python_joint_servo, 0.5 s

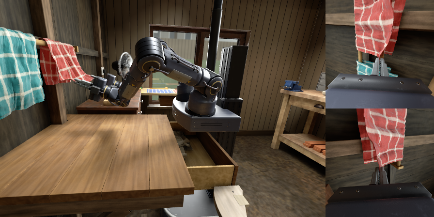R joints -46 75 -42 95 -147 76 95, 672 -43 1061, 94 -1 35, -35 1 94, 2. L joints 24 63 34 101 -22 -80 -133, 672 160 1061, 94 -1 34, 34 0 -94, 2. Torso joints 527. Base. Camera 342 910 1156, -10 -95 -28, -100 9 4
right.servo_j([-0.804, 1.304, -0.727, 1.654, -2.564, 1.335, 1.667])
right.gripper.move(0.002)
left.servo_j([0.423, 1.098, 0.590, 1.770, -0.385, -1.405, -2.318])
left.gripper.move(0.002)
torso.move(0.527)
base.move(0.000, 0.000, 0.000)

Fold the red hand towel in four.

right.servo_j([-0.837, 1.252, -0.726, 1.722, -2.580, 1.293, 1.659])
right.gripper.move(0.000)
left.servo_j([0.431, 1.049, 0.606, 1.836, -0.320, -1.383, -2.338])
left.gripper.move(0.000)
